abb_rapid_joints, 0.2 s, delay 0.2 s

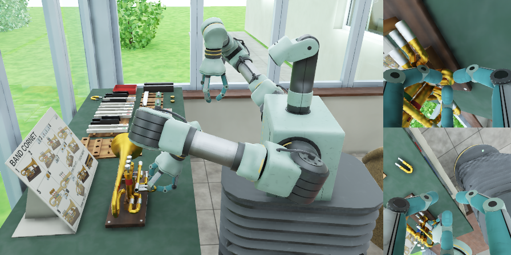R joints 127 60 -78 128 -103 143 73, 280 -278 317, 0 0 -100, -62 78 0, 31, tips 0 -24 147, 21 12 147, -20 12 147. L joints 107 1 -114 118 -143 98 -79, 458 -22 73, 53 9 -84, -83 -15 -54, 19, tips 0 19 132, 15 -8 132, -15 -8 132. Torso joints 263. Base. Camera 224 880 735, 10 -90 -43, -99 -11 0
T_ROB_R: MoveAbsJ [126.9,60.2,-77.8,127.7,-102.7,143.4,72.8], vmax, fine, tool0;
T_ROB_R: g_MoveTo 31.4;
T_ROB_R: Set_thumb [0.0,-24.1,146.8];
T_ROB_R: Set_index [20.6,12.1,146.6];
T_ROB_R: Set_middle [-20.1,11.6,147.0];
T_ROB_L: MoveAbsJ [106.9,1.2,-114.0,118.1,-142.8,97.9,-78.6], vmax, fine, tool0;
T_ROB_L: g_MoveTo 19.1;
T_ROB_L: Set_thumb [0.0,18.6,132.3];
T_ROB_L: Set_index [14.5,-8.3,132.1];
T_ROB_L: Set_middle [-15.1,-8.4,131.9];
Set_torso [263.1];
Set_base [0.0,0.0,0.0];

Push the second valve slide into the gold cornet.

T_ROB_R: MoveAbsJ [126.8,60.1,-77.9,127.6,-102.8,143.3,72.8], vmax, fine, tool0;
T_ROB_R: g_MoveTo 32.0;
T_ROB_R: Set_thumb [0.0,-24.7,147.2];
T_ROB_R: Set_index [21.1,11.8,146.6];
T_ROB_R: Set_middle [-20.4,11.7,147.1];
T_ROB_L: MoveAbsJ [107.1,2.0,-114.0,117.0,-142.3,97.0,-80.0], vmax, fine, tool0;
T_ROB_L: g_MoveTo 19.9;
T_ROB_L: Set_thumb [0.0,18.0,132.3];
T_ROB_L: Set_index [15.3,-9.1,132.2];
T_ROB_L: Set_middle [-16.4,-9.2,132.6];
Set_base [0.1,0.0,0.0];
